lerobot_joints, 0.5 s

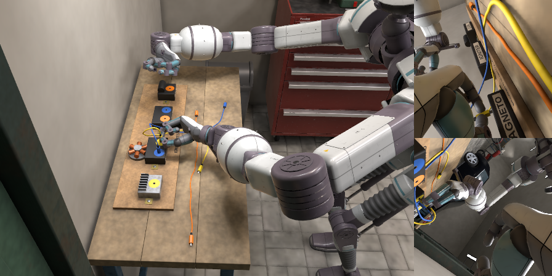R joints 87 33 -48 60 -23 85 -4, 867 -108 234, 42 87 26, -90 43 0, 11, tips 24 36 133, 26 81 135, 9 54 93. L joints 118 40 -119 110 -26 -48 40, 842 62 70, 95 19 -23, -21 98 -6, 0, tips 25 -43 133, 27 -68 136, 9 -56 78. Torso joints 419. Base. Camera 657 1020 972, 1 -73 -68, -100 -3 1
{"right_j1.pos": 87.4, "right_j2.pos": 32.7, "right_j3.pos": -47.6, "right_j4.pos": 60.3, "right_j5.pos": -22.9, "right_j6.pos": 85.4, "right_j7.pos": -3.8, "right_grip.pos": 9, "right_thumb_x.pos": 24.2, "right_thumb_y.pos": 36.5, "right_thumb_z.pos": 133.4, "right_index_x.pos": 25.8, "right_index_y.pos": 80.7, "right_index_z.pos": 135.2, "right_middle_x.pos": 8.6, "right_middle_y.pos": 54.2, "right_middle_z.pos": 92.7, "left_j1.pos": 117.7, "left_j2.pos": 40.0, "left_j3.pos": -119.0, "left_j4.pos": 109.6, "left_j5.pos": -25.9, "left_j6.pos": -47.8, "left_j7.pos": 40.3, "left_grip.pos": 0, "left_thumb_x.pos": 24.8, "left_thumb_y.pos": -43.3, "left_thumb_z.pos": 133.1, "left_index_x.pos": 27.4, "left_index_y.pos": -67.6, "left_index_z.pos": 135.9, "left_middle_x.pos": 8.7, "left_middle_y.pos": -55.7, "left_middle_z.pos": 78.4, "t1.pos": 418.9, "forward.pos": 0.0, "left.pos": 0.0, "turn_left.pos": 0.0}

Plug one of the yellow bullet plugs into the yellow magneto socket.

{"right_j1.pos": 87.4, "right_j2.pos": 32.7, "right_j3.pos": -47.6, "right_j4.pos": 60.2, "right_j5.pos": -22.9, "right_j6.pos": 85.5, "right_j7.pos": -3.8, "right_grip.pos": 9, "right_thumb_x.pos": 23.9, "right_thumb_y.pos": 36.4, "right_thumb_z.pos": 133.6, "right_index_x.pos": 25.3, "right_index_y.pos": 81.4, "right_index_z.pos": 135.4, "right_middle_x.pos": 8.6, "right_middle_y.pos": 54.2, "right_middle_z.pos": 92.9, "left_j1.pos": 117.3, "left_j2.pos": 40.0, "left_j3.pos": -119.0, "left_j4.pos": 109.3, "left_j5.pos": -26.3, "left_j6.pos": -47.7, "left_j7.pos": 40.5, "left_grip.pos": 0, "left_thumb_x.pos": 28.6, "left_thumb_y.pos": -66.3, "left_thumb_z.pos": 120.7, "left_index_x.pos": 32.4, "left_index_y.pos": -45.8, "left_index_z.pos": 120.6, "left_middle_x.pos": 8.7, "left_middle_y.pos": -55.7, "left_middle_z.pos": 78.4, "t1.pos": 418.8, "forward.pos": 0.0, "left.pos": 0.1, "turn_left.pos": 0.0}
